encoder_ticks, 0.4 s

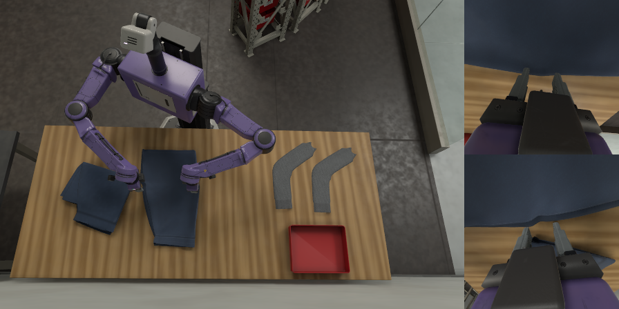R joints 91 3 84 75 -56 -101 -25, 491 77 844, 0 0 -100, 78 63 0, 46. L joints 114 85 61 130 -59 -103 11, 378 319 854, 0 0 -100, -91 -41 0, 49. Torso joints 670. Base. Camera 622 578 2274, -31 -11 -94, -44 90 4
3079,2082,3002,2905,1407,897,1759,46,3347,3017,2743,3533,1372,879,2172,49,670,0,0,2048

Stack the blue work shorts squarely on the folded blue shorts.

3068,2080,2993,2901,1391,913,1752,46,3334,3020,2731,3530,1344,903,2157,49,670,0,0,2048
